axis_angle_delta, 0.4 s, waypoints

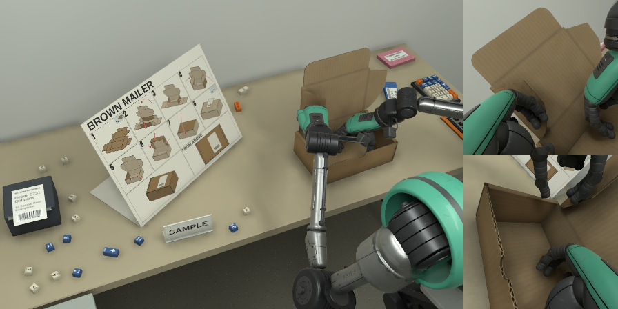R 529 -29 17, 0 0 -100, 75 67 0, 59, tips 15 9 124, 24 83 125, 6 82 125, -10 41 64, -21 39 58. L 562 88 115, 42 -21 -88, -79 39 -47, 30, tips 15 -24 124, 24 -71 125, 6 -68 125, -10 -40 66, -22 -39 60. Base. Camera -314 752 1089, 64 -31 -70, -43 -90 0

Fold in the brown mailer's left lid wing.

right position: -0.1 -0.2 -1.3; rotation: -0.14 0.99 -0.07 0.3; gripper: 5.7; thumb: 0.1 0.2 0.0; index: 0.0 0.0 0.0; middle: 0.0 0.2 0.0; ring: 0.0 0.0 0.0; little: 0.1 0.0 -0.1
left position: 2.3 -1.9 -0.3; rotation: 0.04 0.00 1.00 13.1; gripper: 3.1; thumb: 0.0 -0.1 -0.1; index: -0.1 0.1 0.0; middle: 0.1 -0.4 0.1; ring: 0.0 0.0 -0.1; little: 0.0 0.0 0.0
base: 0.0 0.0 0.0
